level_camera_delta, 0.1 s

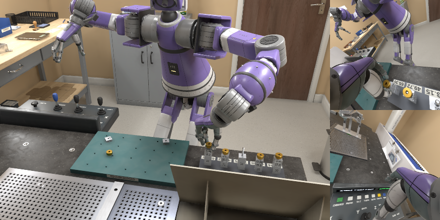R -409 422 1243, 0 100 0, -73 0 -68, 96, tips 15 -12 123, 21 106 124, 4 106 125, -13 107 122. L 138 586 824, 1 100 0, 55 -1 -84, 28, tips 15 -25 125, 23 -68 126, 6 -67 126, -10 -41 60. Camera 695, -1 48 87, 100 1 0

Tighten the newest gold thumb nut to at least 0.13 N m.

R500501500 L500500501500447501501t500500500i500500500m500499500r500500505
